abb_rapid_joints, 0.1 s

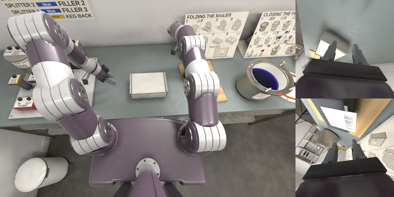R joints -4 67 9 45 135 -82 -102, 580 -307 161, -18 -72 -67, 79 31 -54, 46. L joints 20 28 24 105 46 37 -120, 417 217 122, 8 -43 -90, 87 47 -15, 50. Torso joints 725. Base. Head 0 66. Camera 2 1 778, 40 0 -91, 0 -100 0
T_ROB_R: MoveAbsJ [-4.3,66.5,8.8,45.0,134.6,-81.9,-102.2], vmax, fine, tool0;
T_ROB_R: g_MoveTo 45.7;
T_ROB_L: MoveAbsJ [20.1,27.7,24.4,104.6,45.5,37.0,-119.9], vmax, fine, tool0;
T_ROB_L: g_MoveTo 49.9;
Set_torso [725.4];
Set_base [0.0,0.0,0.0];
Set_head [-0.1,66.0];

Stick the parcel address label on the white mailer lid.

T_ROB_R: MoveAbsJ [-4.5,70.6,9.2,43.1,134.8,-80.0,-100.4], vmax, fine, tool0;
T_ROB_L: MoveAbsJ [20.0,27.7,24.5,104.6,45.6,37.0,-119.9], vmax, fine, tool0;
Set_base [-0.1,0.0,0.0];
